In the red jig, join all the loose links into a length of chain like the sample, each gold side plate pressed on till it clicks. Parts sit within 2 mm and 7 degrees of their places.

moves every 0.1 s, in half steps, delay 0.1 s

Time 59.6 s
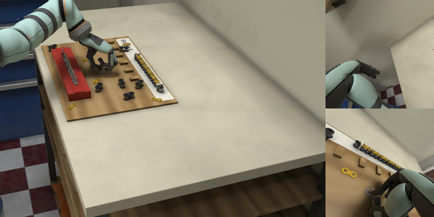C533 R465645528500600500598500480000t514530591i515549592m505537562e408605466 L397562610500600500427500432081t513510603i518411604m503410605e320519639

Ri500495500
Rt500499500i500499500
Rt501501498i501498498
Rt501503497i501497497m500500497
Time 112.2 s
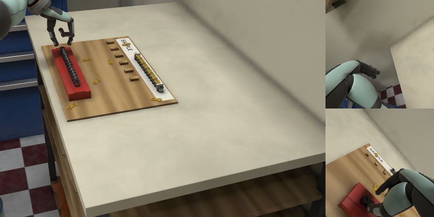C533 R435632546500600498595501530017t512520605i512561607m506537561e416585465 L397562610500600500427500432081t513510603i518411604m503410605e320519639

Rt501477497
hold
hold
Rt500498499
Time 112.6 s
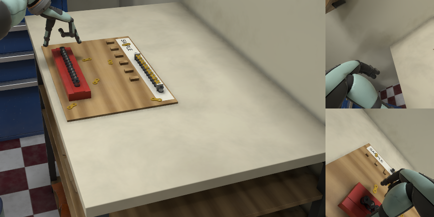C533 R435632546500600498595501530058t513491604i512587605m506537562e416585465 L397562610500600500427500432081t513510603i518411604m503410605e320519639

R498500500500498500500t499502501i500497501
R508500506500492500500t499508501i500492498
R520500514500482500500t500511498i501488493
R537502527500462500500t500513492i500489489
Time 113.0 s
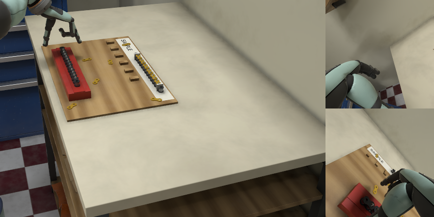C533 R436632547500600498594501533056t513492604i512583605m506537562e416585465 L397562610500600500427500432081t513510603i518411604m503410605e320519639

R555502541500444500500t500512487i500490487
R573500552502430500500t500509488i500490492
R583500560502420500500t500511492i501490496
R589502564504416500500t501510497i502490499
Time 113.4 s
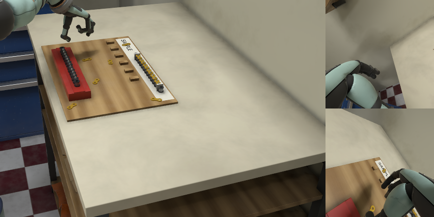C533 R448632555499600498574502567032t513508594i513568592m506537562e417586468 L397562610500600500427500432081t513510603i518411604m503410605e320519639

R591504564504416500500t501511499i500495500e532542589
R587512562504418498500t501503500i501495500e533546615
R579522558504424498500i500497500e529534635
R559530549502440498500t500499500
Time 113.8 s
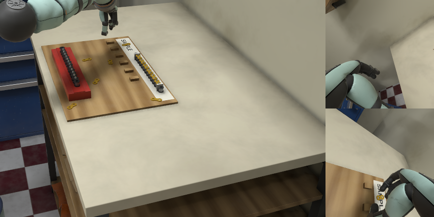C533 R468634569500600499521501598017t514519591i514559591m506537562e424594487 L397562610500600500427500432081t513510603i518411604m503410605e320519639

R537536535502456498500t500501500
R518536520500474498500t500504500
R504530508t500502500i500498500
R498522502t500504499i501495499m500500498
